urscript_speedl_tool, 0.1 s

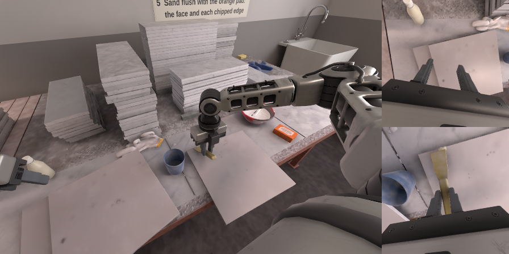R 60 436 337, 2 100 -4, 91 0 41, 19. L -379 322 157, -7 94 33, 98 0 21, 55. Base. Head -27 43. Camera 1322, 0 68 73, 100 0 0

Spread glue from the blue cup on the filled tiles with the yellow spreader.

speedl(in_tool([-0.005, 0.007, -0.085, 0.00, 0.00, 0.00]), a=5) # right
rq_move(255) # right
speedl(in_tool([0.000, 0.000, 0.000, 0.00, 0.00, 0.00]), a=5) # left
rq_move(127) # left
set_base([0.000, 0.000, 0.00])
set_head([0.00, 0.00])
